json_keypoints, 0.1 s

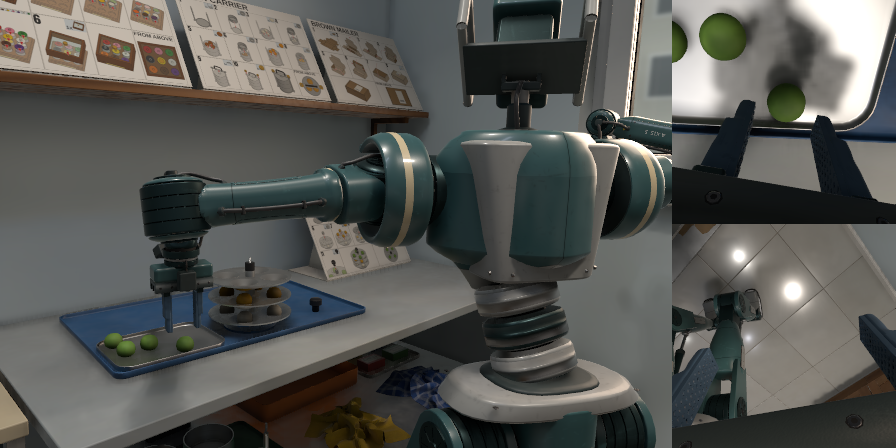R 270 -382 271, 0 0 -100, 0 -100 0, 110. L 304 538 64, 1 0 -100, 28 -96 1, 44. Base. Camera -722 510 419, 95 -26 -15, -26 -97 2
{"right": {"points": [269.5, -381.9, 390.6, 269.5, -316.9, 270.6, 269.5, -446.9, 270.6]}, "left": {"points": [302.5, 538.9, 184.5, 312.5, 507.4, 64.7, 294.5, 569.3, 64.3]}, "base": [0.0, 0.0, 0.000]}

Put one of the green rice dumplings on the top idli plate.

{"right": {"points": [269.5, -382.0, 390.5, 269.4, -317.0, 270.5, 269.4, -447.0, 270.5]}, "left": {"points": [302.9, 538.4, 177.5, 312.5, 507.4, 57.6, 294.6, 569.3, 57.4]}}
